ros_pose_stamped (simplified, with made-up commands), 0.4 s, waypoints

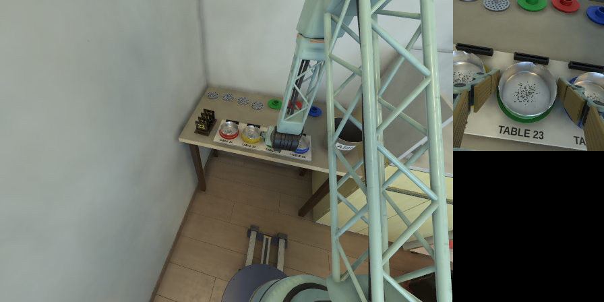R 759 145 49, 71 1 -71, 2 -100 0, 109. Base. Camera 53 230 758, 60 16 -79, 26 -97 0
pose: {position: {x: 0.7586, y: 0.1452, z: 0.0491}, orientation: {x: -0.924, y: -0.011, z: -0.383, w: 0.004}}
gripper: {position: 0.1091}
base: {forward: 0.0000, left: 0.0000, turn_left: 0.000}

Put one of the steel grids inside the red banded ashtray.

pose: {position: {x: 0.7588, y: 0.1452, z: 0.0611}, orientation: {x: -0.924, y: -0.011, z: -0.383, w: 0.004}}
gripper: {position: 0.1098}
